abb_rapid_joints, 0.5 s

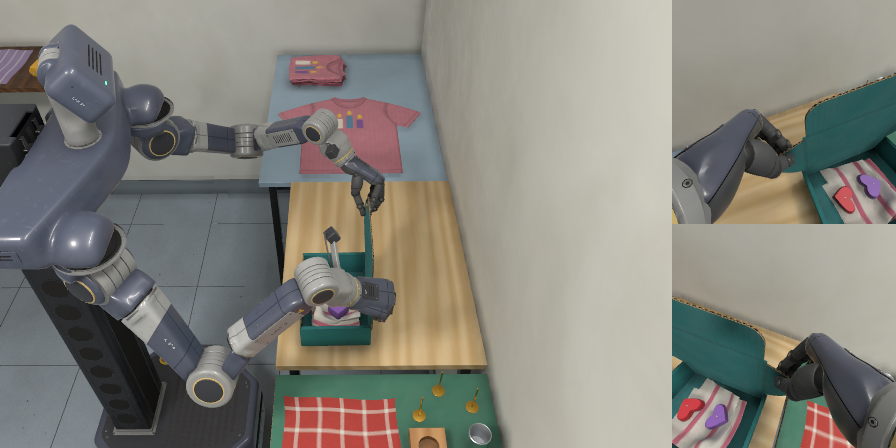R joints 23 48 -28 90 37 -88 27, 593 -136 202, 0 42 -91, 100 0 0, 0, tips 15 39 124, 21 52 126, 4 52 124, -13 51 122, -27 49 109. L joints 40 60 -57 90 54 -75 40, 592 138 201, 0 -42 -91, -100 -1 0, 0, tips 15 -36 124, 22 -49 125, 4 -49 125, -13 -48 122, -28 -49 109. Torso joints 548. Base. Camera 523 -896 1178, -1 71 -70, 100 0 -1
T_ROB_R: MoveAbsJ [23.2,48.0,-27.9,89.8,37.3,-88.0,26.7], vmax, fine, tool0;
T_ROB_R: g_MoveTo 0.0;
T_ROB_R: Set_thumb [15.4,38.7,124.0];
T_ROB_R: Set_index [20.9,51.5,125.7];
T_ROB_R: Set_middle [4.2,52.1,124.2];
T_ROB_R: Set_ring [-12.9,51.3,121.9];
T_ROB_R: Set_little [-27.1,48.8,108.7];
T_ROB_L: MoveAbsJ [40.4,60.4,-56.8,90.2,53.6,-74.8,40.3], vmax, fine, tool0;
T_ROB_L: g_MoveTo 0.0;
T_ROB_L: Set_thumb [15.3,-36.2,124.4];
T_ROB_L: Set_index [21.6,-48.9,125.2];
T_ROB_L: Set_middle [4.3,-49.2,124.8];
T_ROB_L: Set_ring [-12.8,-48.2,122.2];
T_ROB_L: Set_little [-28.0,-49.3,109.3];
Set_torso [548.5];
Set_base [0.0,0.0,0.0];

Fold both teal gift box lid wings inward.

T_ROB_R: MoveAbsJ [21.3,45.9,-29.8,96.1,26.4,-91.8,42.3], vmax, fine, tool0;
T_ROB_R: Set_thumb [17.4,58.5,116.0];
T_ROB_R: Set_index [19.8,39.5,120.7];
T_ROB_R: Set_middle [4.1,48.3,122.2];
T_ROB_R: Set_ring [-12.5,48.6,120.4];
T_ROB_R: Set_little [-27.0,48.8,108.7];
T_ROB_L: MoveAbsJ [38.9,59.1,-58.0,96.3,42.7,-80.8,58.4], vmax, fine, tool0;
T_ROB_L: g_MoveTo 0.4;
T_ROB_L: Set_thumb [17.2,-57.1,116.4];
T_ROB_L: Set_index [19.7,-37.3,120.4];
T_ROB_L: Set_middle [4.4,-44.7,122.9];
T_ROB_L: Set_ring [-12.0,-44.8,120.6];
T_ROB_L: Set_little [-27.9,-49.2,109.3];
Set_base [0.1,0.2,0.0];
